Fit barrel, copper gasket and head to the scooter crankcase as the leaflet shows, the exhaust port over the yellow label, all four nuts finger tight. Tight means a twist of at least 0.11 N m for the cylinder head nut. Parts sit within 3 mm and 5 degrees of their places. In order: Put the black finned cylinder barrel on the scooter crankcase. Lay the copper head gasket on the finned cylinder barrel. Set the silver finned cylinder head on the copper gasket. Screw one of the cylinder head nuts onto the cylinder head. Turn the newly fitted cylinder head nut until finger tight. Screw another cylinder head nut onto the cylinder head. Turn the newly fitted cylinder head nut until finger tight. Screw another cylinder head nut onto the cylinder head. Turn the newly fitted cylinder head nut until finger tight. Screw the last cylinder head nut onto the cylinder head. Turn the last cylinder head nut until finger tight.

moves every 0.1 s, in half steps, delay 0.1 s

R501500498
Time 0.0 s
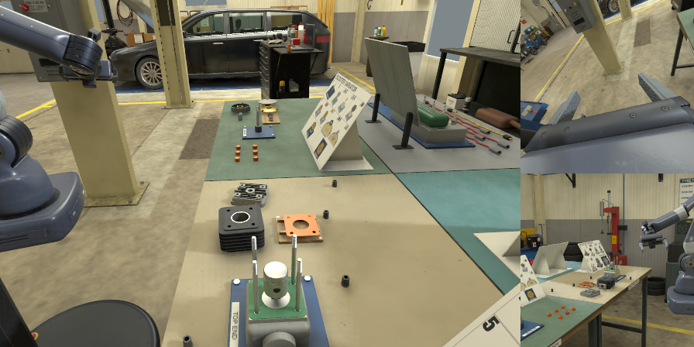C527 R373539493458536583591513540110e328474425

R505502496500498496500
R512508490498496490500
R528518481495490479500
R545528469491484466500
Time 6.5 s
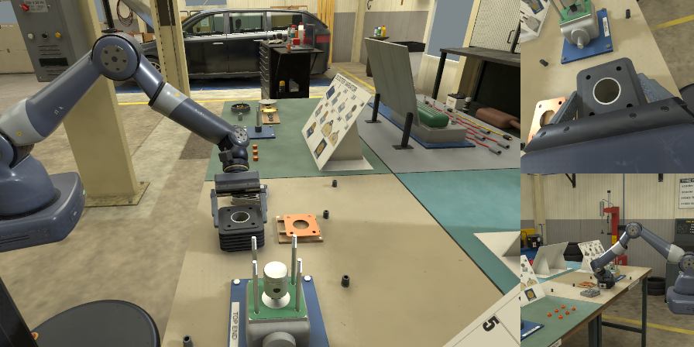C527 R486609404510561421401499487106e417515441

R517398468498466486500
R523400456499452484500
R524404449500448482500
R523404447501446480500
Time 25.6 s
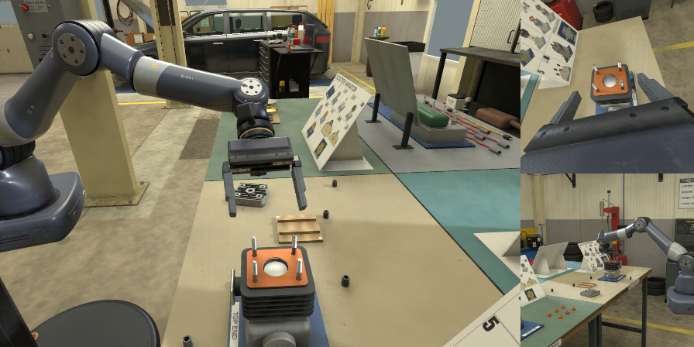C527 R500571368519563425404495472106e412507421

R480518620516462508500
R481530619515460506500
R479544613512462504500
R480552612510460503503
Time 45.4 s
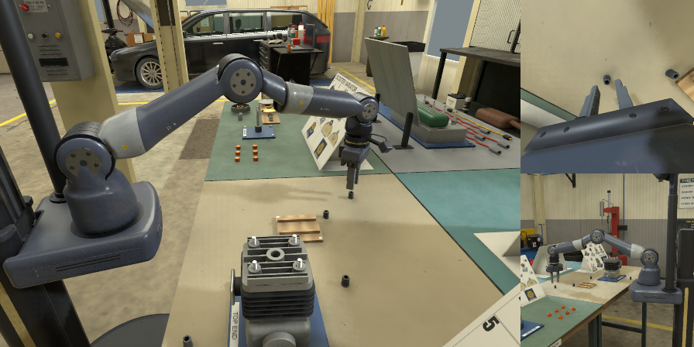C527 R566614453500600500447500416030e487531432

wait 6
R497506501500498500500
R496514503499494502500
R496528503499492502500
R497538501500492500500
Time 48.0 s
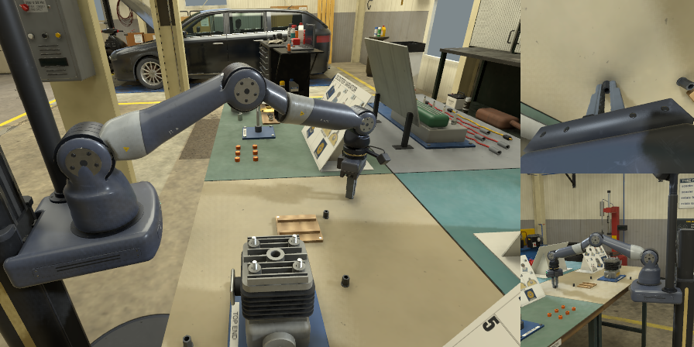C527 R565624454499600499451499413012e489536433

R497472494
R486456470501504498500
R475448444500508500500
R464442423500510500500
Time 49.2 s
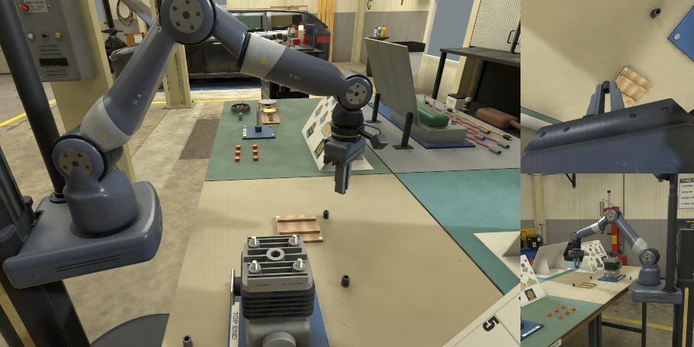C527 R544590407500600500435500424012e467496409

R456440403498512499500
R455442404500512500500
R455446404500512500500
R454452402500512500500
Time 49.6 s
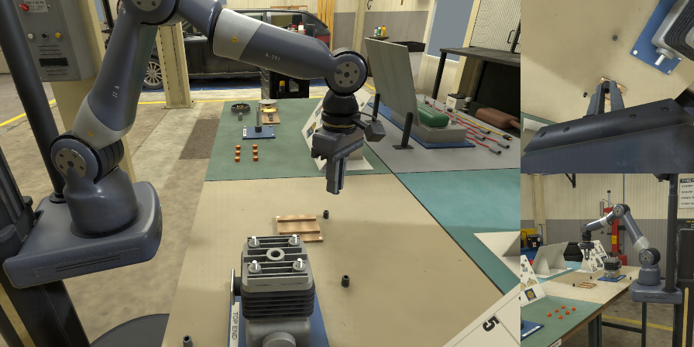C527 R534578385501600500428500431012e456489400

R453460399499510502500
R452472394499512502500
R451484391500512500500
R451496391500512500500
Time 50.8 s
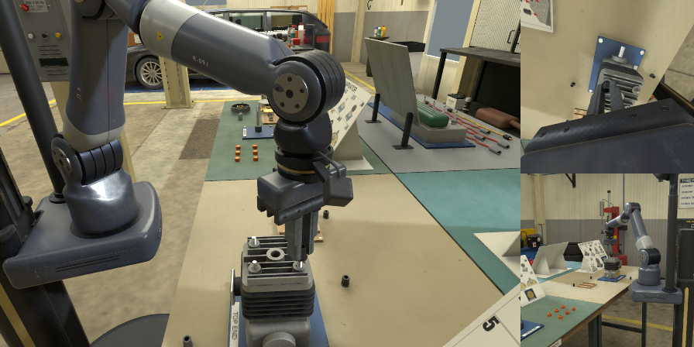C527 R512576338500600500417500444012e447487382

hold
hold
hold
hold
R501500503
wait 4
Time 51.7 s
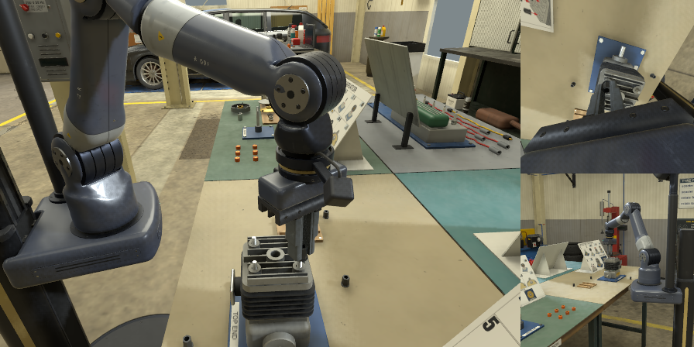C527 R513576339500600500417500444012e447487382

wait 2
R496500503
R495504504
R495506506
R495508504502500501500
R498510504
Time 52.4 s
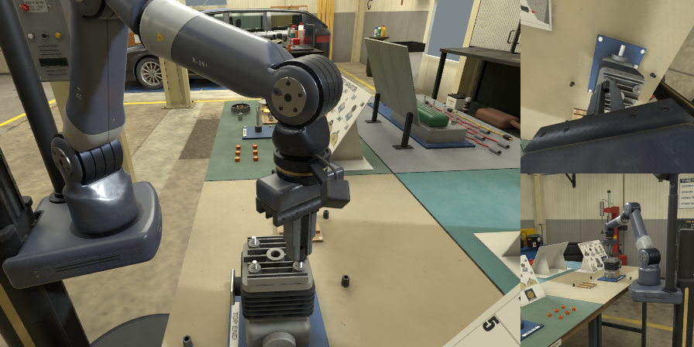C527 R512578340500600501417500444012e447487383

R499512502
R500510500
R498508499
R497504501
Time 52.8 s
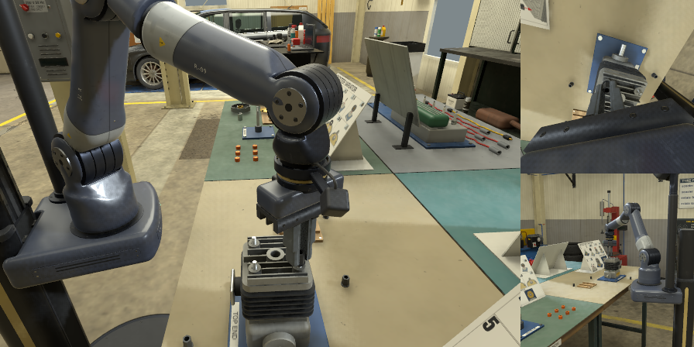C527 R512580340500600501417500444012e447488382

R497502501
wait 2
R499502502500528500500
R499502502500562500500
R499502502500588500500
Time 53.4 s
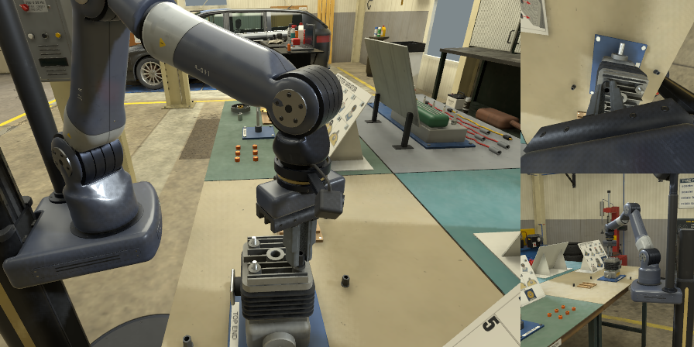C527 R512580340500600500407500464012e447488382

R500502500500606500500
R500502500500612500500
R500502500500614500500
R500502500500614500500
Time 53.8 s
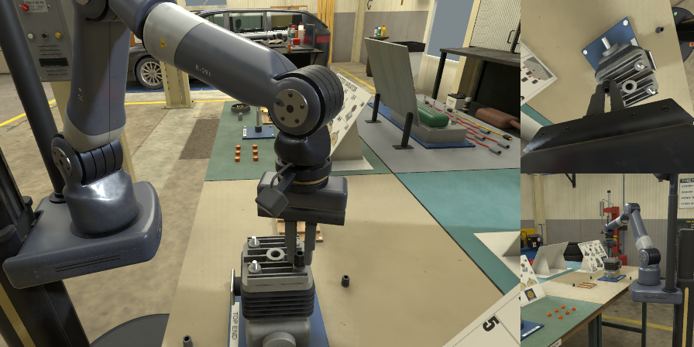C527 R513580340500600500410500544012e448488382

R498502499500612500500
R497502501500616500500
R497502501500614500500
R497502501500614500500
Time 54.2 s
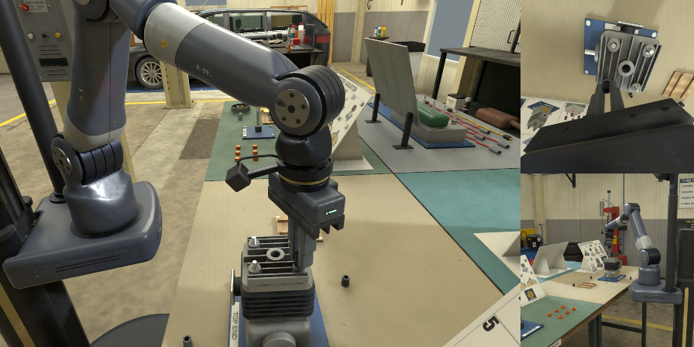C527 R513580339500600500484500599012e448488382

R497502501500616500500
R497502501500614500500
R497502501500612500500
R496502503500614500500
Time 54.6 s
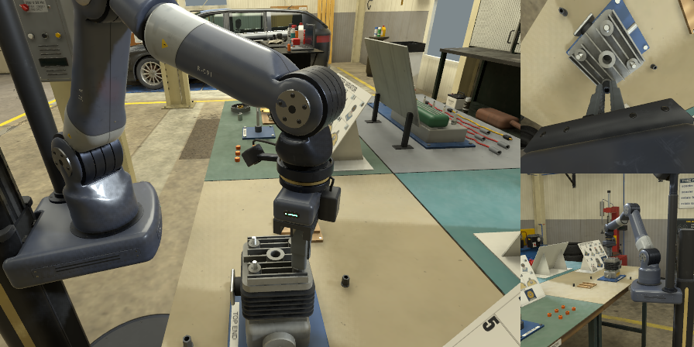C527 R513580339499600500564500576012e448488382

R496502503501614498500
R496502503501614498500
R496502503502616501500
R496502503502616501500
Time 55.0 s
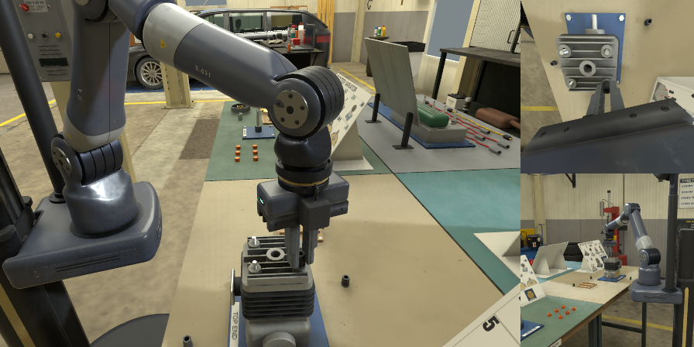C527 R512580339500600500599500512012e448488382

R498502504500614500500
R498502504500612500500
R498502504501614498500
R498502504501614498500
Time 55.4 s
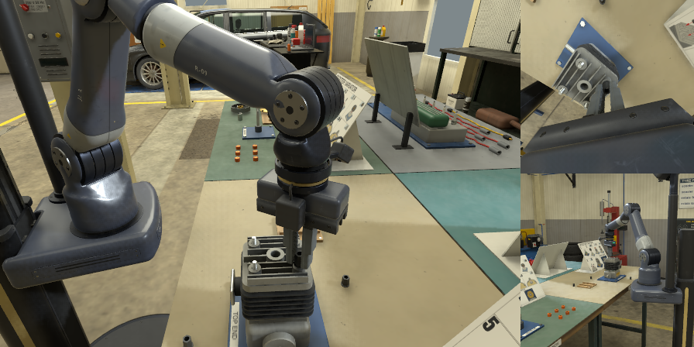C527 R512580339500600500566500425012e448488382

R498502504500614500500
R500502504500614500500
R500502504501610498500
R501502503501584498500
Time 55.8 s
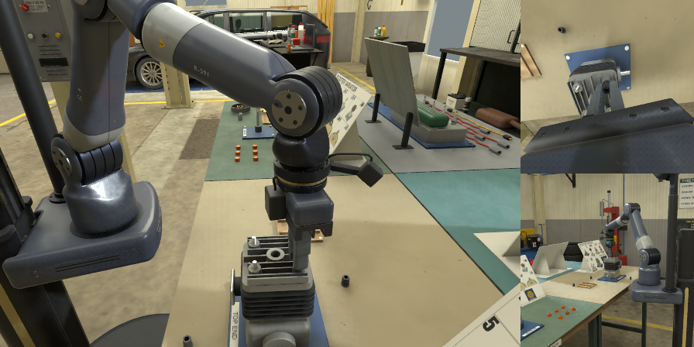C527 R512580339500600500491500400012e447488382

R501502503500554500510
R502502501500528500508
R502502501500506500500
R500500500500478500500
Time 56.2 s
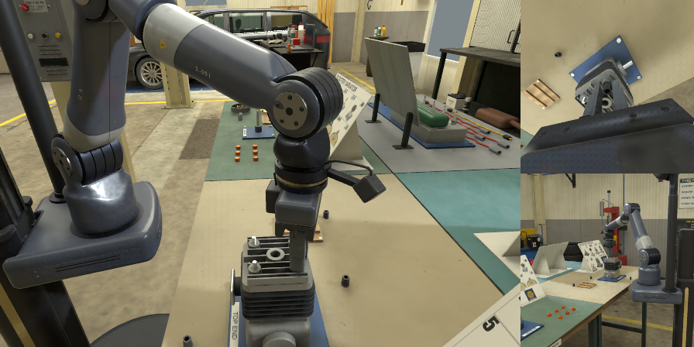C527 R512581339499600500474500403020e448488382

R499498502500452500500
R499498502500422500500
R499498502500398500500
R498500499500386500500
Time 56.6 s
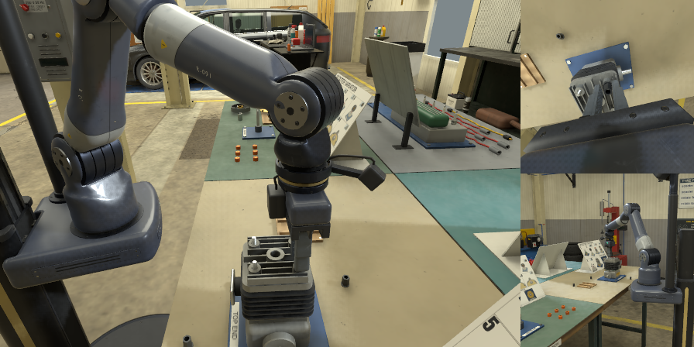C527 R512580339499600500529500404020e448488382

R498500499500386500500
R499500502500386500500
R499498502500386500500
R498498499500384500500
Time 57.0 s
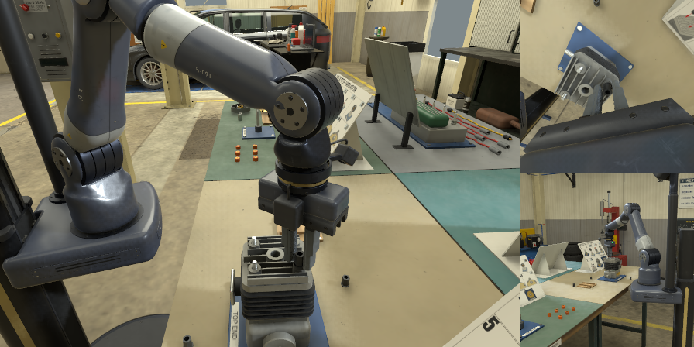C527 R512581339500600500592500461020e448488382

R498498499500386500500
R499500502500386500500
R499500502500386500500
R499498502500384500500
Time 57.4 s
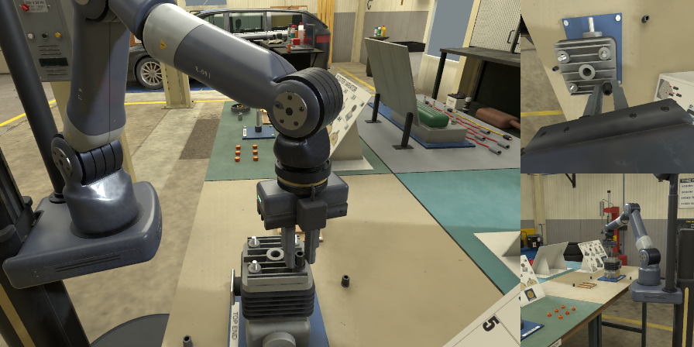C527 R512581339500600500589500546020e448488382

R498498499500386500500
R498500499500386500500
R500500500499386502500
R499498502499384502500
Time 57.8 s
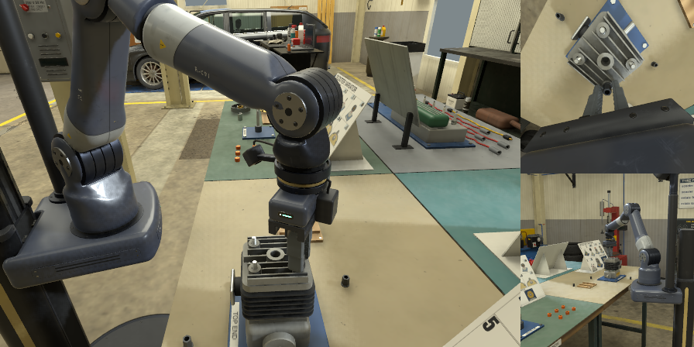C527 R512581339500600500523500597020e448488382

R499498502500384500500
R497500501500386500500
R498500499500384500500
R500498500500386500500
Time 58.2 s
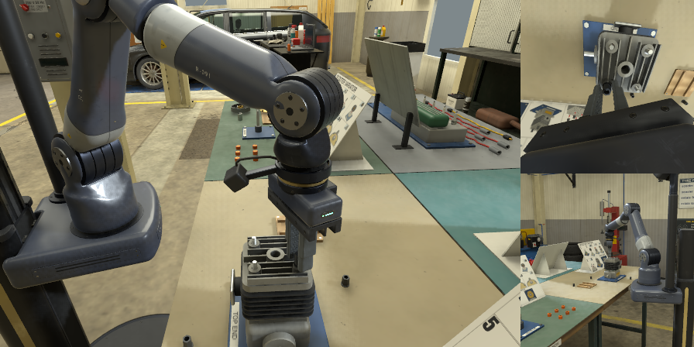C527 R512581339500600500440499580020e448488382

R499498502500384500500
R499500502500384500500
R497500501500388500500
R498498499500412500500
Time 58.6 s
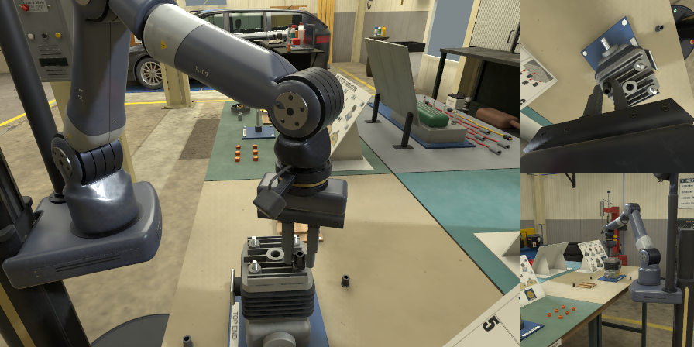C527 R512581339499600501400499497020e448488382

R500498500500436500489
R499500502500464500500
R499500502498486499500
hold
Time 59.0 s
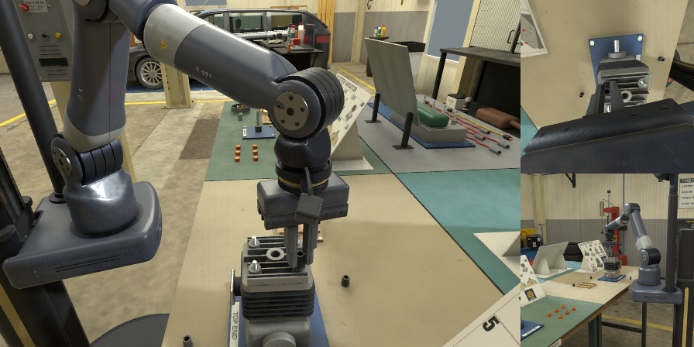C527 R512580339500600500403500474013e448488382

R500500500500500500500
R500498500500500500496
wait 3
R500500500500530500500
R500500500501562498500
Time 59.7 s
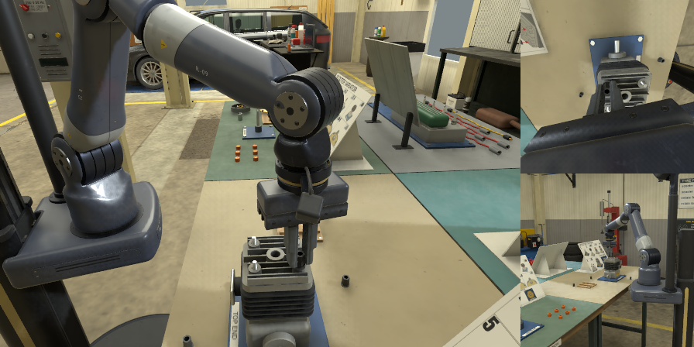C527 R512580339499600500401499483012e448488382

R499500502501588498500
R497500501500604500500
R497500501500612500500
R497500501500614500500
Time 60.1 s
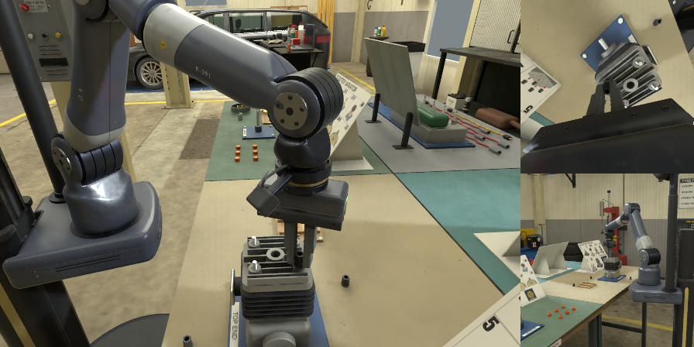C527 R512581339500600500422500563012e448488382

R497500501500614500500
R497500501500618500500
R497500501500616500500
R497500501500614500500
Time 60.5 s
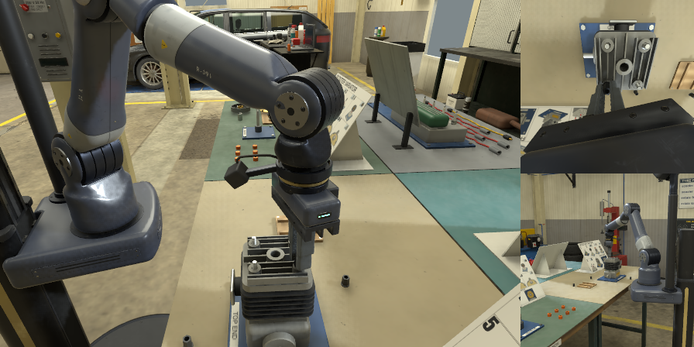C527 R513581339499600500500500600012e448488382

R496500503500614500500
R496500503500616500500
R496500503500616500500
R496500503501616498500
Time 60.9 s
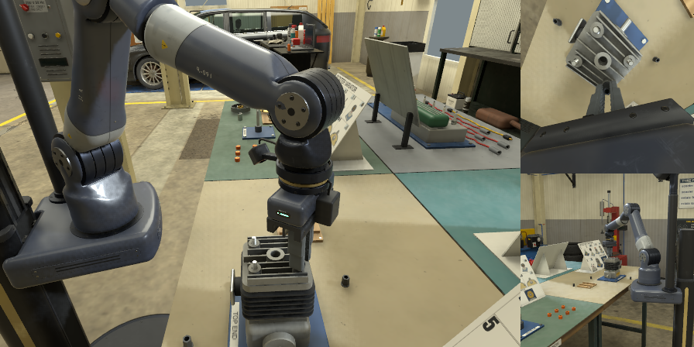C527 R512581339499600500570500572012e448488382

R498500504501614498500
R498500504500614500500
R498500504502616501500
R498500504501616498500
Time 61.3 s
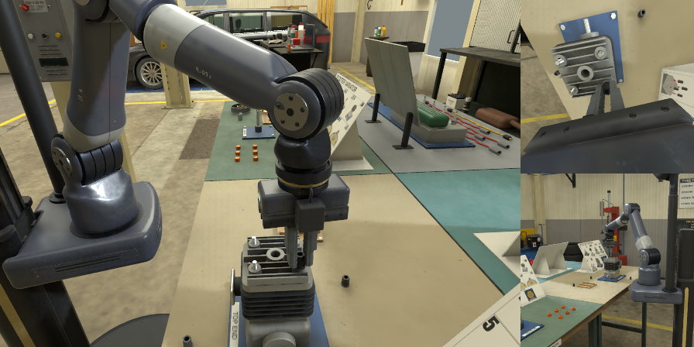C527 R512581339499600500600501494012e448488382

R498500504500616500500
R498500504500614500500
R498500504501614498500
R500500504501614498500
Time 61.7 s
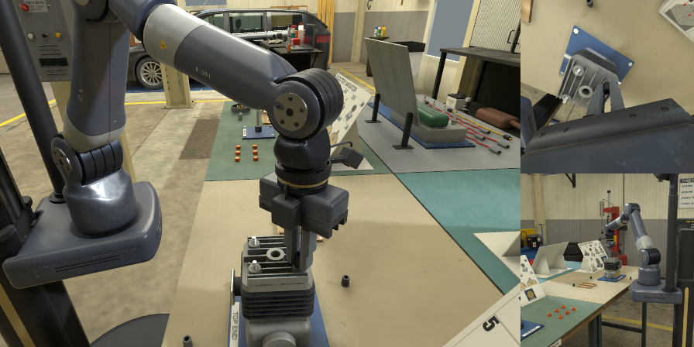C527 R512581339500600500550500414013e448488382

R501500503500616500500
R501500503500612500500
R501500503501584498500
R499500502501552498510
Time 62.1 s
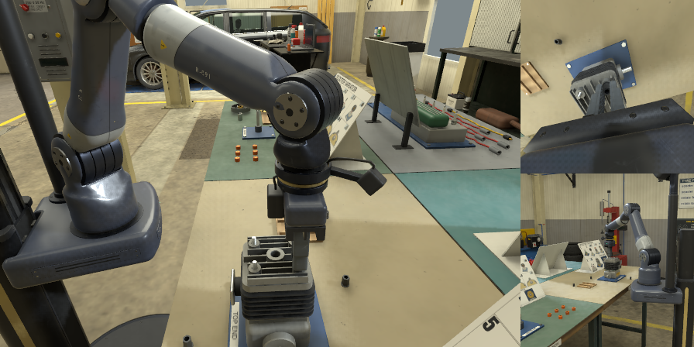C527 R512581339500600500480500402014e448488382

R499500502500526500508
R500498500500504500500
R500498500500478500500
R499498502500452500500
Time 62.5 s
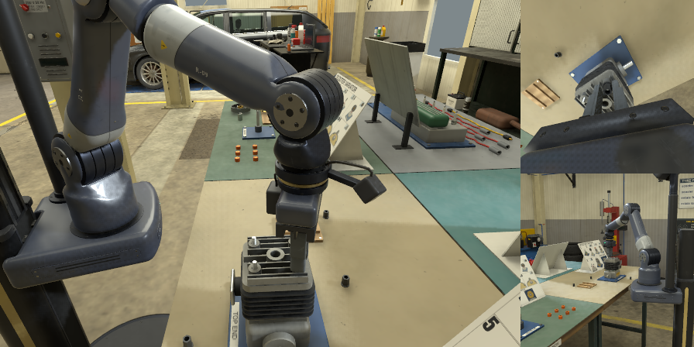C527 R512581339500600500481500402020e448488382

R499500502500422500500
R497500501500396500500
R498500499500386500500
R500498500500384500500
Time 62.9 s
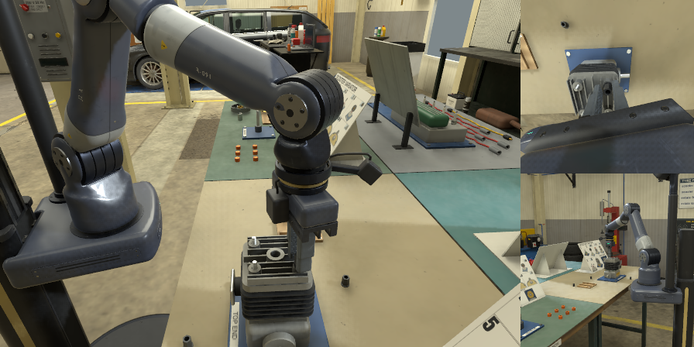C527 R512581339500600500550501413020e448488382

R499498502500386500500
R499498502500384500500
R497498501500386500500
R498500499500386500500
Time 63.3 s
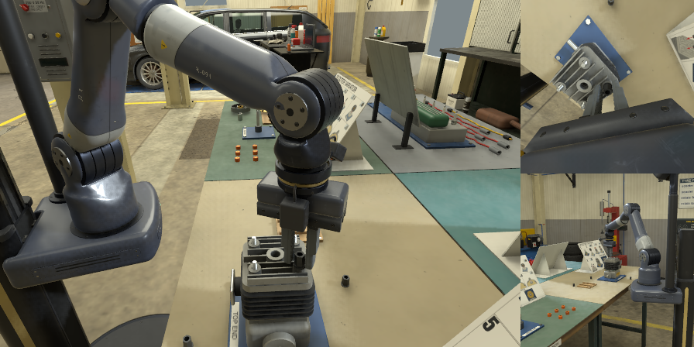C527 R512581339500600500598501482020e448488382

R498500499500386500500
R500500500500384500500
R499498502500384500500
R499498502500386500500
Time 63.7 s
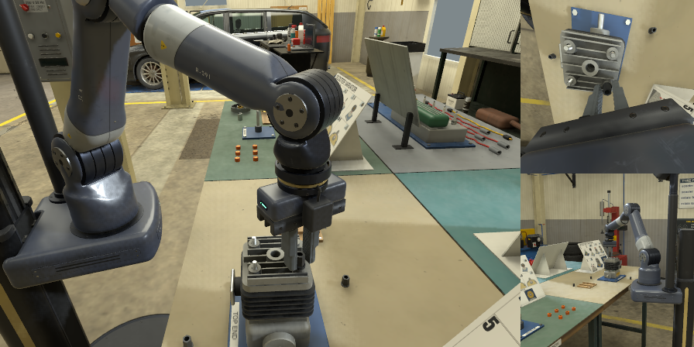C527 R512581339500600500577500564020e448488382

R497498501500386500500
R498500499500384500500
R500500500500384500500
R499500502499384502500
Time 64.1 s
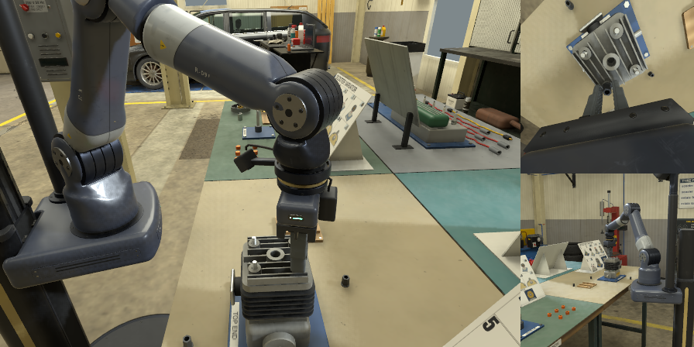C527 R512581339500600501500499600020e448488382

R499498502499386502500
R499498502500386500500
R498498499500384500500
R498500499500384500500
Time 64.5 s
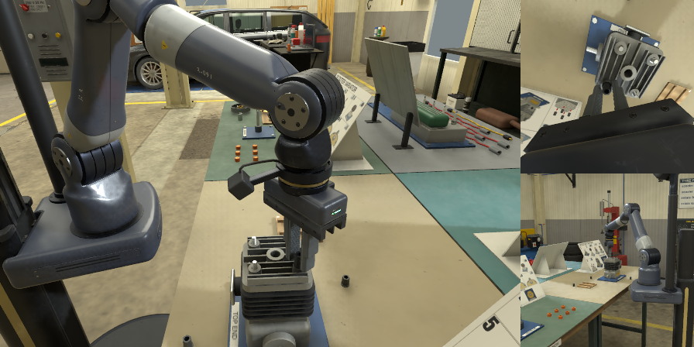C527 R512581339499600500423499564020e448488382

R499500502500386500500
R499498502500390500500
R497498501500412500500
R498500499500436500488
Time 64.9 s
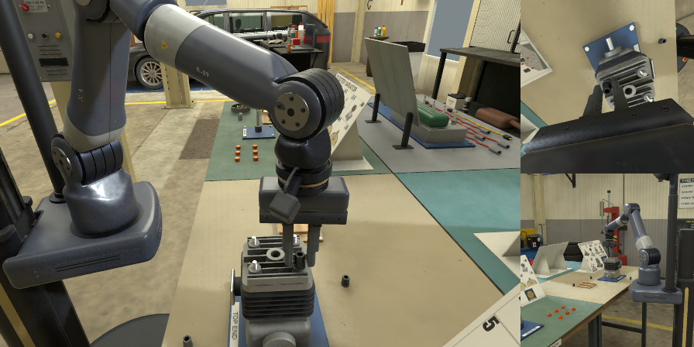C527 R512581339499600500401499485020e448488382

R500500500501464498500
R500498500501486498500
hold
hold
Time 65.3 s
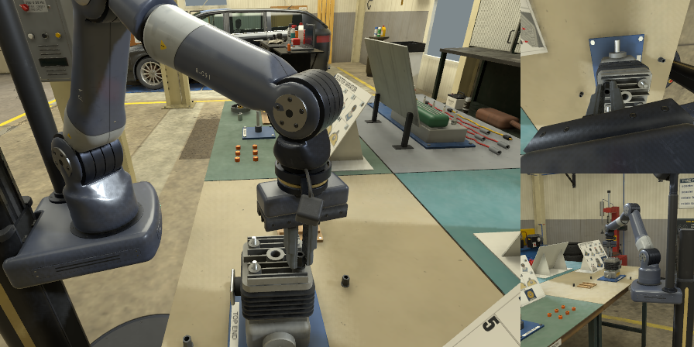C527 R512581339500600501403500474012e448488382

hold
hold
R499498502498528499500
R499498502500560500500
R499498502500588500500
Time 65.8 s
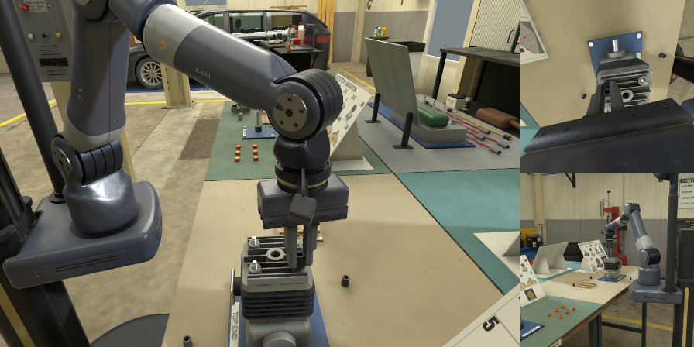C527 R512581339500600500400500505012e448488382

R499498502500606500500
R497498501500614500500
R497498501500614500500
R497498501500616500500
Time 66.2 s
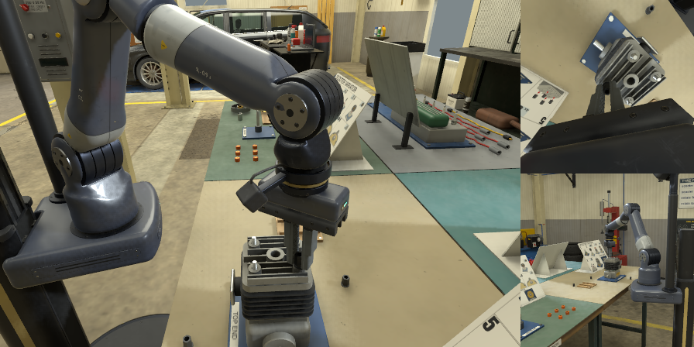C527 R512581339500600500430500572012e448488382

R497498501500616500500
R497498501500616500500
R497498501500616500500
R497498501500614500500
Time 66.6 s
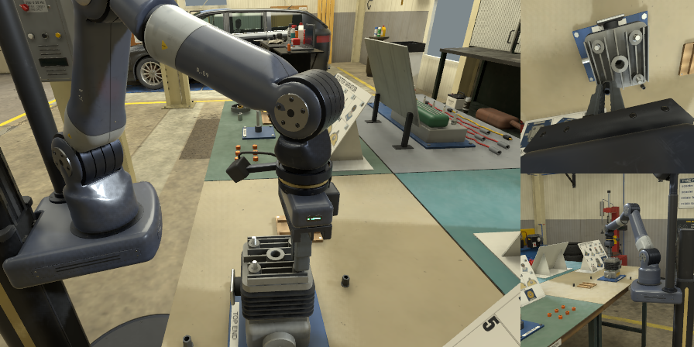C527 R512581339499600500510500599012e448488382

R496498503500616500500
R496498503500616500500
R498498504500616500500
R498498504500614500500
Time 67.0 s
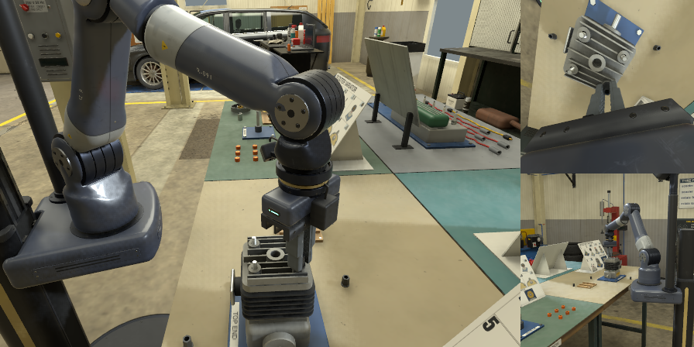C527 R512581339499600500584501555012e448488382

R498498504501614498500
R498498504501616498500
R498498504500616500500
R498498504500614500500
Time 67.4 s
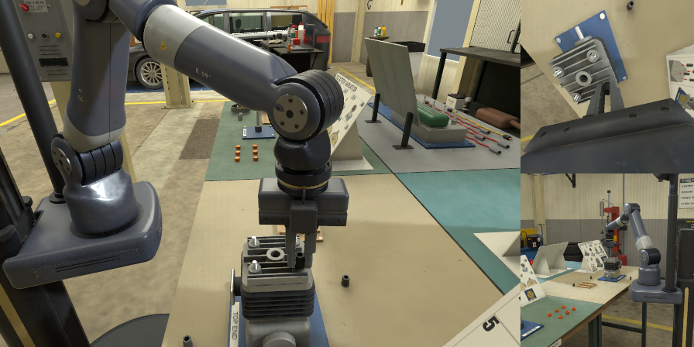C527 R512581339499600500596501471012e448488382

R498498504500614500500
R498498504500614500500
R499498502500614500500
R499498502500616500500
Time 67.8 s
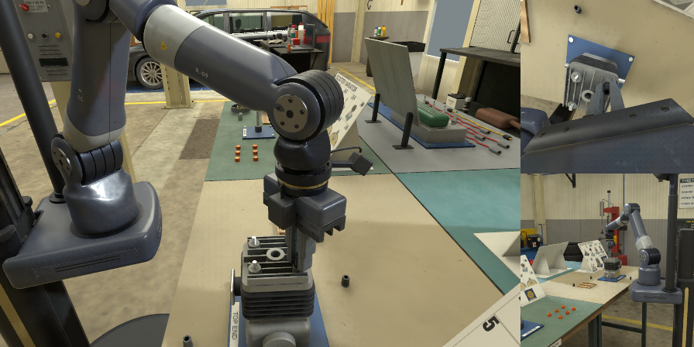C527 R512581339499600500530501405012e448488382

R499498502500610500500
R499498502500584500500
R499498502500554500510
R499498502500528500508
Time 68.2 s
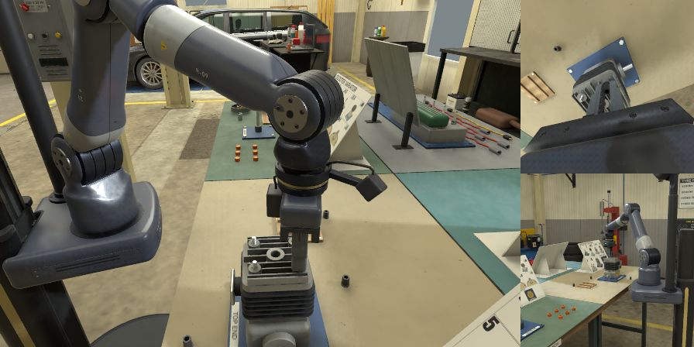C527 R512581339499600501475500403022e448488382

R499500502500504500500
R499500502500478500500
R499500502500452500500
R498498499500422500500
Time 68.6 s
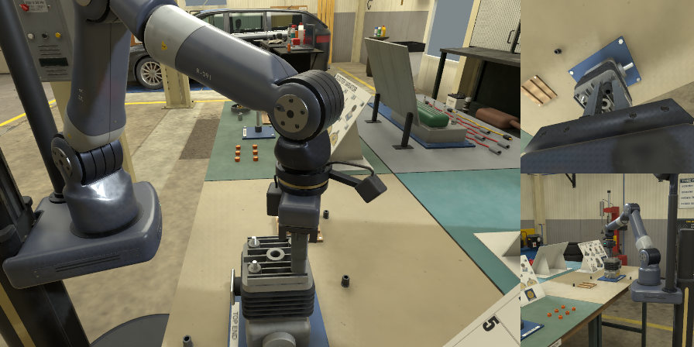C527 R512581339499600501498501400020e448488382

R498498499500398500500
R498500499501386498500
R499500502501384498500
R499498502500384500500
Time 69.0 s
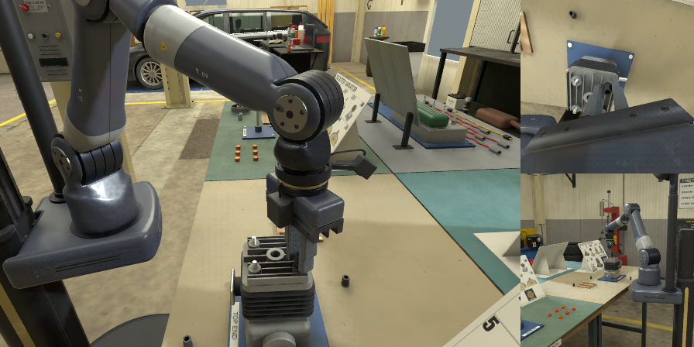C527 R512581339500600501574501433020e448488382

R499498502500386500500
R498500499500384500500
R498500499500384500500
R499498502500386500500
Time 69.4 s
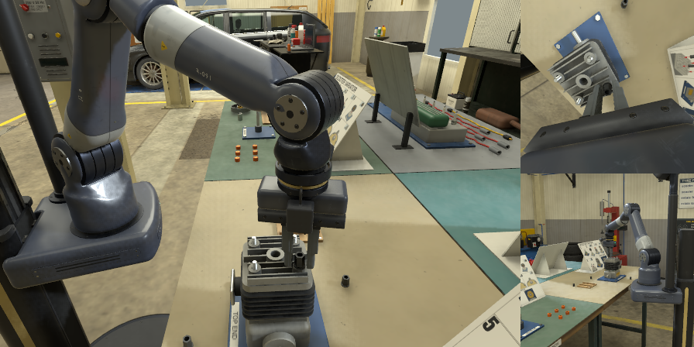C527 R512581339499600501600501504020e448488382

R499498502500386500500
R497498501500384500500
R498500499500384500500
R500500500500386500500
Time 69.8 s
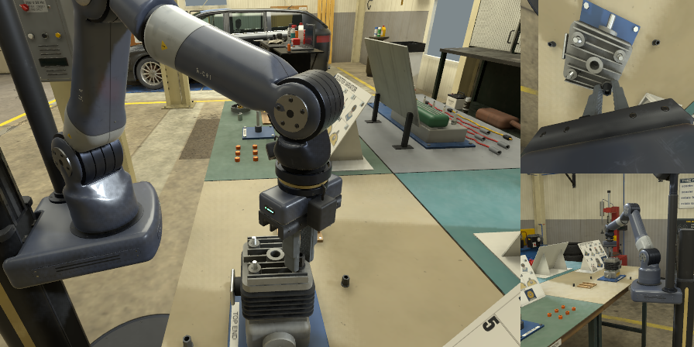C527 R512581339499600501562500579020e448488382

R499500502500384500500
R499498502500386500500
R498498499500386500500
R498498499500386500500
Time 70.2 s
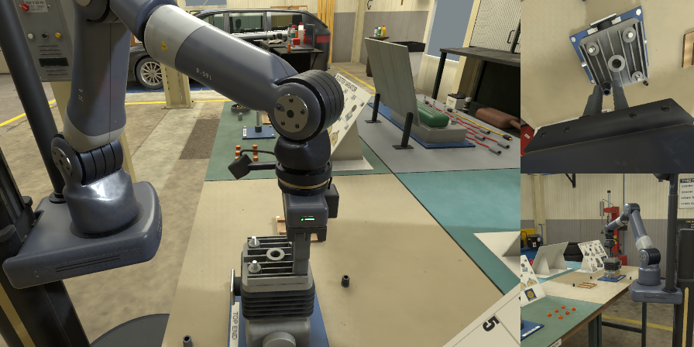C527 R512581339499600500469499595020e448488382

R499500502500386500500
R499498502500384500500
R499498502500384500500
R498498499500386500500
